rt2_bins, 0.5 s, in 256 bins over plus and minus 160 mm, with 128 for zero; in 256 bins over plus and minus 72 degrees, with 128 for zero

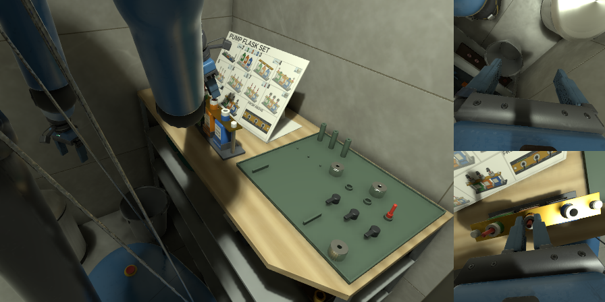R 498 94 889, 31 -14 -94, -41 -91 0, 18. L 144 510 607, 0 0 -100, -30 95 0, 94. Base. Camera -111 -480 1290, 61 51 -61, 66 -75 2

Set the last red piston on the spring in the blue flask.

0 127 126 148 128 128 128 191 128 128 128 128 128 128 0 128 128 128
